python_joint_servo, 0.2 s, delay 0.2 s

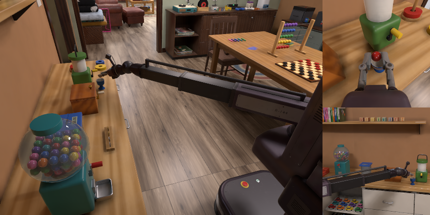R joints -44 235 215 32 -25 -34, 809 806 104, 49 79 -36, 85 -53 -1, 20. Torso joints 414. Camera -377 784 638, 79 -24 -57, -29 -96 1
arm.servo_j([-0.776, 0.235, 0.215, 0.559, -0.433, -0.593])
arm.gripper.move(0.020)
torso.move(0.414)

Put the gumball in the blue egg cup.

arm.servo_j([-0.775, 0.242, 0.222, 0.481, -0.491, -0.525])
arm.gripper.move(0.000)
